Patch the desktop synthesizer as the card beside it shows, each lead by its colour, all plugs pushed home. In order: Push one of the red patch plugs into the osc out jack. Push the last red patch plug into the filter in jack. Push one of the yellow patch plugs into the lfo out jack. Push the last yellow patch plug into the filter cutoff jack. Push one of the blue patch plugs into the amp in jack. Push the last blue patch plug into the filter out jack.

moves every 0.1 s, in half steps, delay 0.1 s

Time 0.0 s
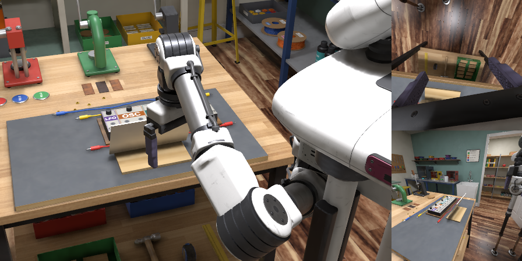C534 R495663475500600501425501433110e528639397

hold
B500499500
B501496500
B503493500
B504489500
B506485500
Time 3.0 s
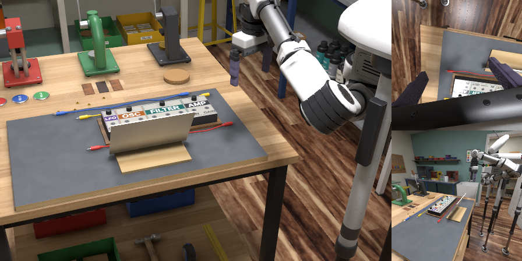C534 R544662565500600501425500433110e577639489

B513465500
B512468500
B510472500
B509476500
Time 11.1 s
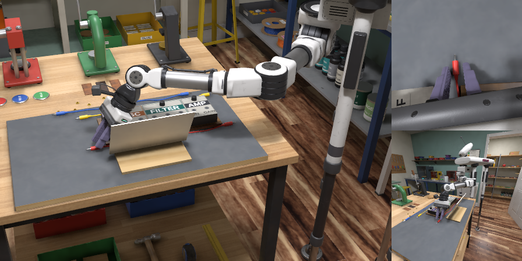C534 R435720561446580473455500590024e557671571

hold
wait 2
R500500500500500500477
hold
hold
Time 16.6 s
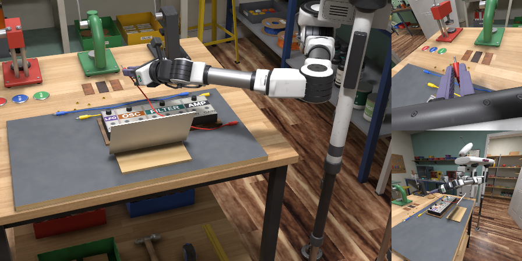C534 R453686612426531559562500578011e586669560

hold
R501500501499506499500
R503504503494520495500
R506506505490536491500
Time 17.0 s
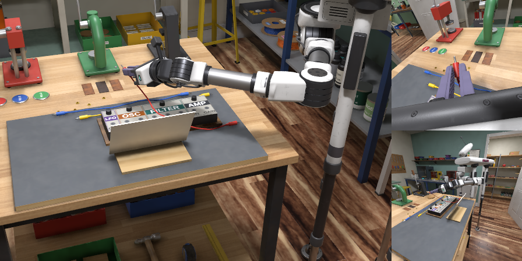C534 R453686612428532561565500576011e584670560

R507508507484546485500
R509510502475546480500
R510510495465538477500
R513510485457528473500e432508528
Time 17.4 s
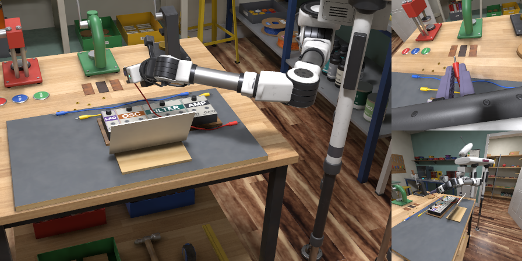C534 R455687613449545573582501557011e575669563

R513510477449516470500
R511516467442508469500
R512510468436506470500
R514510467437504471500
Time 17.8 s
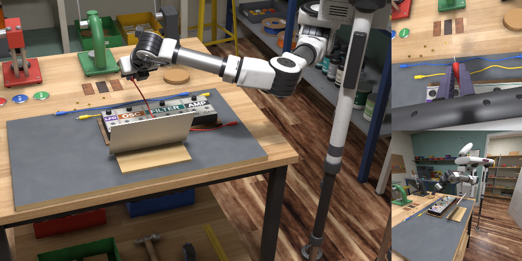C534 R457690608473579555590500544011e561657570

R511510467437504471500
R512510465437504471500
R511508467437504471500
R511510467436506473500e452458557
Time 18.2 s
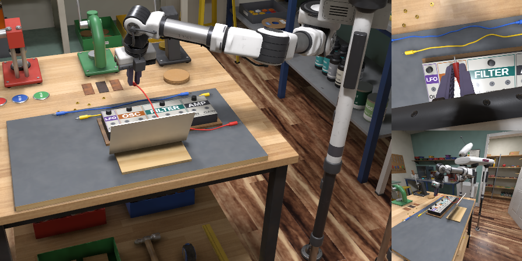C534 R460691602493598516591500541011e552643580

R511512470436506473500e452470557
R511516470436506473500
R510520471436504475500
R510522474436504475500
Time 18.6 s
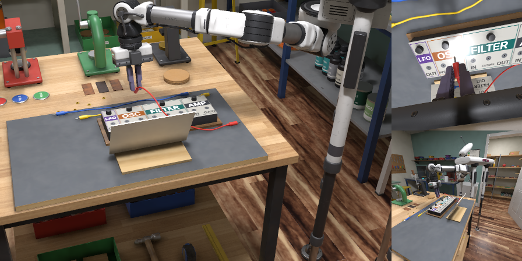C534 R462693595512596473592500538011e543638592

R508524475436506475500
R508524475441506477500
R507526477449504482500
R507524480462504485500
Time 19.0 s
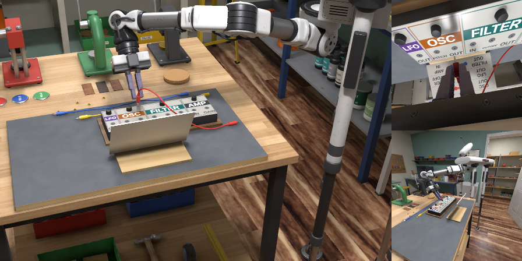C534 R464697591523576439593500536011e536638600

R506522484475502492500
R506518490488502495500
hold
R500504500500500500500
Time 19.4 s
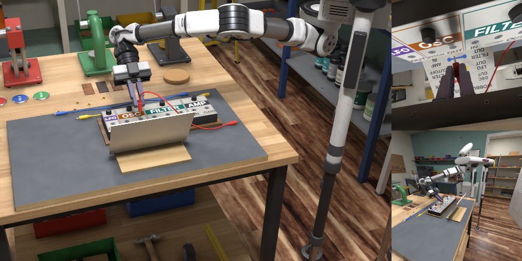C534 R465702588527561425594500534011e532641604

hold
hold
hold
R500504500
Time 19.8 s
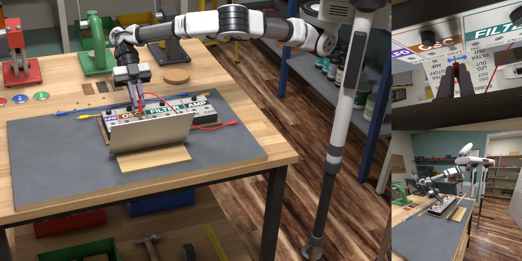C534 R465702588527561425594500534011e532642604

R499508501
R499512501
R500510503
R501510501
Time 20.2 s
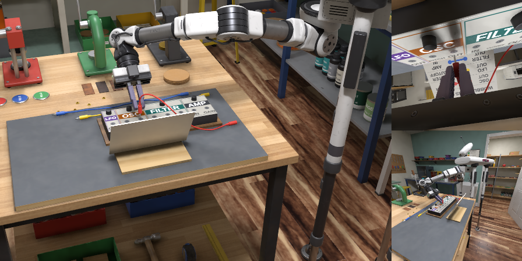C534 R465704588527561425594500534011e531642604

R500508500
R501510499
R500510500
R500512500
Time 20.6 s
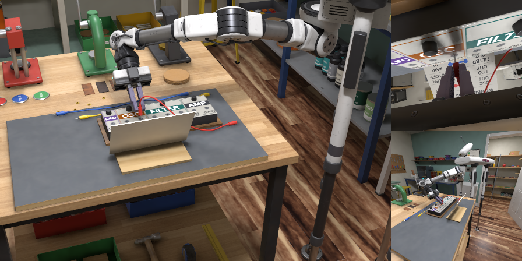C534 R465706588527561425594500534011e531644604

R500512500
R499514501
R499516501
R500516500
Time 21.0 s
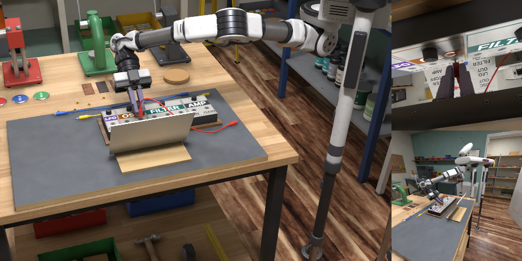C534 R465708588528560425594500535011e531645604

R500516500
R500520500
R499522501
hold
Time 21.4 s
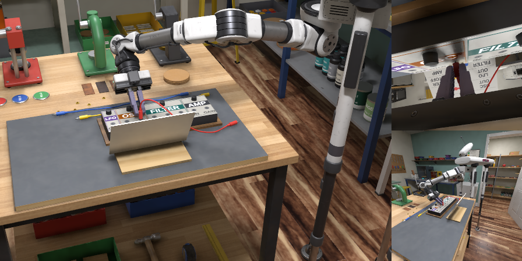C534 R465709588527560425594501534011e530645604

R500514500
R500512500
R500508500
R500504500
R500502500
hold
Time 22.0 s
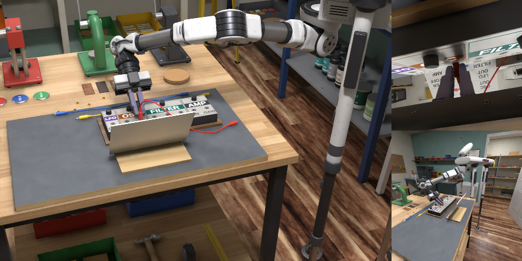C534 R465709588527560425594500535011e530646604

hold
R500502500503500500515
hold
R499502501500500500500
hold
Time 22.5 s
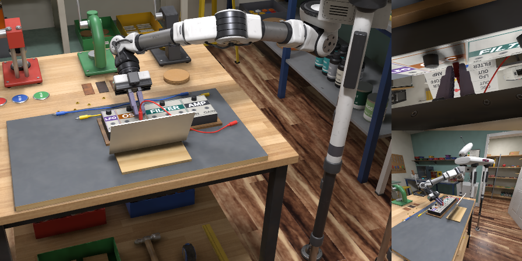C534 R465709588527561425594500535011e530645604

hold
hold
R500494506506500502500
R497484519514502505500
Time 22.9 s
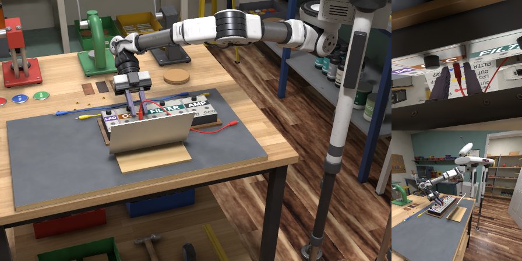C534 R465709588527560425594500534026e531645604

R496472534525506508500
R503460551533514511500
R518452558542524510500
R535450563547534510500e577456432
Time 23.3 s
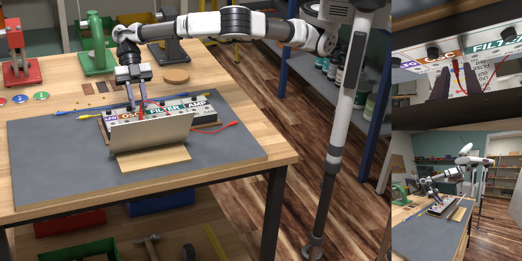C534 R465703596518575436596500528026e538637598

R554454556551540508500e592478411
R574462547553544504500e604506397
R591470533552546501497e611534393
R606480519554546497500e617550398
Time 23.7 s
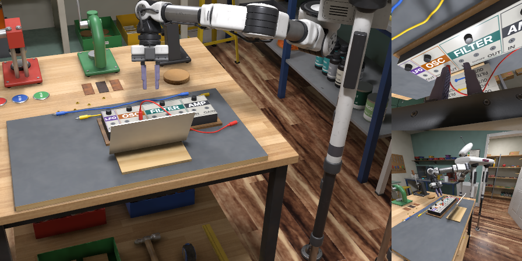C534 R477695607500593463600500499026e558637579

R612490506553546491500
R614498495552546487500
R612508482550546483497
R610518467550546477500
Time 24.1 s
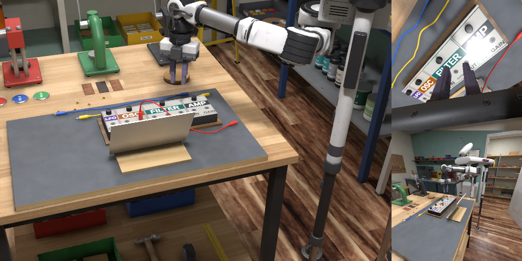C534 R496693608497600494596501472023e576645567

R604526456548548473500e580554470
R598534450545548470500e569510486
R588540455542546468500e545480497
R577546464538544464500e512470505
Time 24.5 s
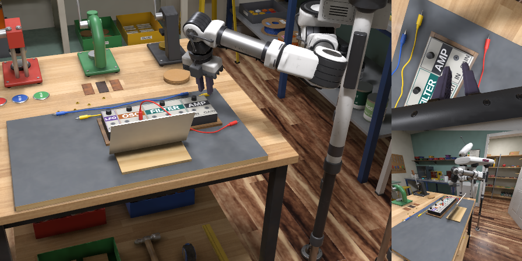C534 R519698599520594527579501439020e595654560

R561548474533542465500e485474508
R542546483527536470500e469486507
R526534491516524479500e468494506
R511518497506512490500e480498504
